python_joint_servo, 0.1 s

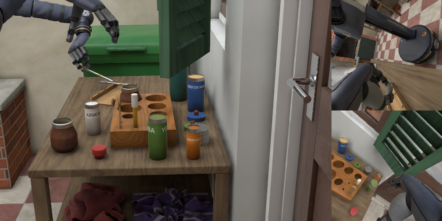R joints 110 40 -78 114 79 -97 72, 495 -119 1082, 0 0 -100, 100 0 0, 96, tips 15 -12 123, 21 106 124, 4 106 125, -13 107 122, -28 104 102. L joints 69 93 -82 85 137 -89 -150, 374 486 842, 39 -29 -87, 59 81 0, 9, tips 15 -30 124, 16 -63 125, 7 -45 63, -10 -43 56, -22 -42 51. Torso joints 586. Base. Camera 660 -1322 1321, 2 94 -35, 100 -3 -1
right.servo_j([1.927, 0.694, -1.353, 1.984, 1.379, -1.686, 1.255])
right.gripper.move(0.096)
right.move_thumb(0.015, -0.012, 0.123)
right.move_index(0.021, 0.106, 0.124)
right.move_middle(0.004, 0.106, 0.125)
right.move_ring(-0.013, 0.107, 0.122)
right.move_little(-0.028, 0.104, 0.102)
left.servo_j([1.199, 1.626, -1.429, 1.485, 2.395, -1.552, -2.619])
left.gripper.move(0.009)
left.move_thumb(0.015, -0.030, 0.124)
left.move_index(0.016, -0.063, 0.125)
left.move_middle(0.007, -0.045, 0.063)
left.move_ring(-0.010, -0.043, 0.056)
left.move_little(-0.022, -0.042, 0.051)
torso.move(0.586)
base.move(0.000, 0.000, 0.000)

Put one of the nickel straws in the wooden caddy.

right.servo_j([1.926, 0.696, -1.352, 1.985, 1.379, -1.686, 1.255])
left.servo_j([1.235, 1.639, -1.364, 1.569, 2.373, -1.551, -2.427])
left.gripper.move(0.000)
left.move_thumb(0.016, -0.040, 0.121)
left.move_index(0.017, -0.053, 0.122)
left.move_middle(0.007, -0.044, 0.063)
left.move_ring(-0.010, -0.042, 0.057)
